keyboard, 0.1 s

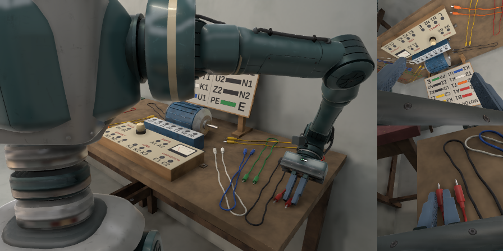R 271 440 585, -49 64 -59, -77 0 64, 11. L -403 56 866, 43 85 30, -15 -26 95, 110. Base. Camera 456, 0 37 93, 100 0 0

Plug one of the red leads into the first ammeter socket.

R> a2 r18 w1 i1 l1 x11
